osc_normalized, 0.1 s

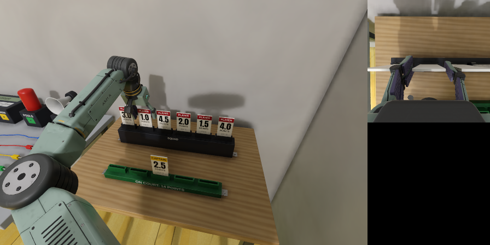R 831 298 157, 40 -1 -92, -1 -100 0, 72. Camera 243 16 544, 81 15 -56, 19 -98 0

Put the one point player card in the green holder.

[0.004, 0.003, -0.005, 0.000, 0.000, 0.000, -0.20]
